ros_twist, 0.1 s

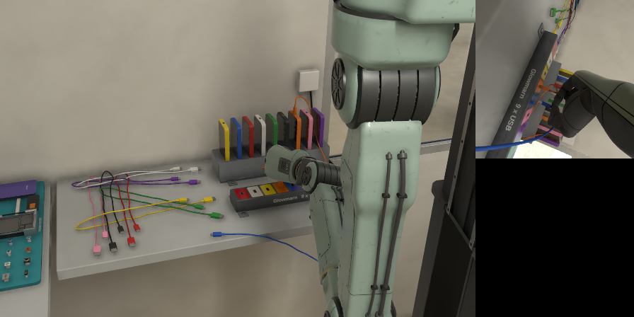R 119 -548 938, -38 -85 -36, 91 -41 2, 0, tips 23 48 130, 26 62 132, 8 54 75, -14 52 67. Camera 285 672 1612, -2 -88 -47, -100 2 -1

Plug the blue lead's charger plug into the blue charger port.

twist: {linear: {x: 0.003, y: 0.011, z: -0.023}, angular: {x: -0.20, y: 0.05, z: 0.39}}
gripper: {position: 0.000}
thumb: {thumb_x: -0.003, thumb_y: 0.026, thumb_z: -0.018}
index: {index_x: 0.006, index_y: -0.028, index_z: -0.028}
middle: {middle_x: 0.000, middle_y: 0.000, middle_z: 0.000}
ring: {ring_x: 0.000, ring_y: 0.000, ring_z: 0.000}
